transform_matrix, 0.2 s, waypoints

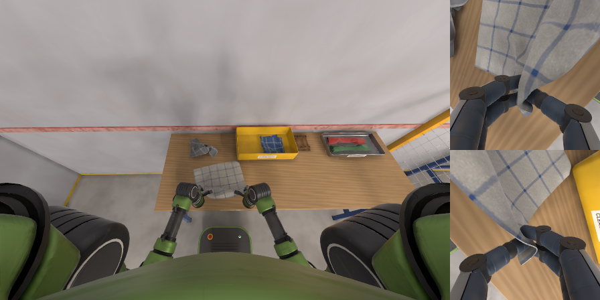R 354 -126 105, 54 -1 -84, 78 -36 51, 0, tips 0 -2 140, 12 2 144, -12 4 144. L 355 141 90, 51 0 -86, -80 -37 -47, 0, tips 0 4 141, 12 -7 144, -12 -7 143. Base. Head 0 58. Camera 100 0 978, 53 0 -85, 0 -100 0
right matrix: 0.306 0.782 0.544 0.354 0.933 -0.361 -0.005 -0.126 0.192 0.509 -0.839 0.105; gripper: 0.000; thumb: 0.000 -0.002 0.140; index: 0.012 0.002 0.144; middle: -0.012 0.004 0.144
left matrix: 0.322 -0.799 0.508 0.355 -0.928 -0.373 0.000 0.141 0.190 -0.472 -0.861 0.090; gripper: 0.000; thumb: 0.000 0.004 0.141; index: 0.012 -0.007 0.144; middle: -0.012 -0.007 0.143
base: 0.000 0.000 0.000
head: -0.001 1.014

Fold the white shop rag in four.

right matrix: 0.331 0.836 0.438 0.304 0.930 -0.368 0.000 -0.126 0.161 0.407 -0.899 0.075; thumb: 0.000 0.016 0.129; index: 0.012 -0.013 0.135; middle: -0.012 -0.012 0.135
left matrix: 0.341 -0.846 0.409 0.295 -0.928 -0.373 0.001 0.141 0.152 -0.380 -0.912 0.070; thumb: 0.000 -0.015 0.129; index: 0.012 0.010 0.136; middle: -0.012 0.009 0.136
base: 0.000 0.001 0.000
